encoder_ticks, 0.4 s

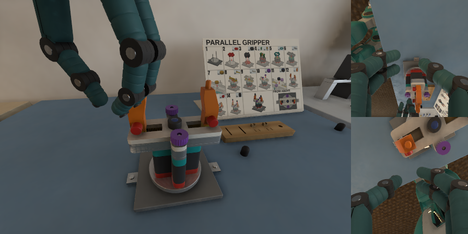R joints 99 30 -65 111 -86 97 38, 330 30 204, 0 -1 -100, -45 -90 1, 20, tips 0 -19 146, 12 18 147, -12 17 147. L joints 78 97 -58 128 -65 73 45, 343 253 224, 0 -31 -95, 100 -7 2, 26, tips 0 22 145, 12 -21 146, -12 -21 146. Torso joints 474. Base. Head -9 30. Camera 197 -15 250, 85 -14 -51, -16 -99 0
3169,2393,1310,3313,1074,3155,2480,20,0,-19,146,12,18,147,-12,17,147,2930,3154,1392,3506,1314,2882,2560,26,0,22,145,12,-21,146,-12,-21,146,474,0,0,2048,1942,2395

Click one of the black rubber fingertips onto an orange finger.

3127,2366,1260,3299,1004,3116,2470,21,0,-20,146,12,19,147,-12,17,147,2930,3155,1392,3506,1314,2882,2560,25,0,21,145,12,-21,146,-12,-21,146,474,0,0,2048,1944,2395
